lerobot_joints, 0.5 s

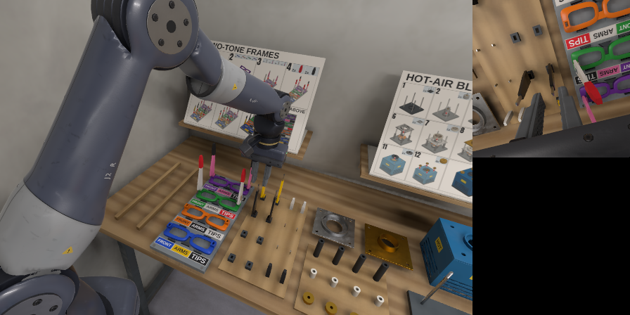R joints 54 42 74 0 64 -20, 361 -415 140, 0 0 -100, 56 83 0, 22. Torso joints 494. Camera -154 -221 568, 81 -19 -55, -18 -98 8
{"j1.pos": 54.2, "j2.pos": 41.8, "j3.pos": 73.6, "j4.pos": 0.1, "j5.pos": 64.5, "j6.pos": -20.1, "grip.pos": 20, "t1.pos": 494.0}

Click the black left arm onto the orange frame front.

{"j1.pos": 54.0, "j2.pos": 43.1, "j3.pos": 74.5, "j4.pos": 0.1, "j5.pos": 62.2, "j6.pos": -20.1, "grip.pos": 20, "t1.pos": 494.0}
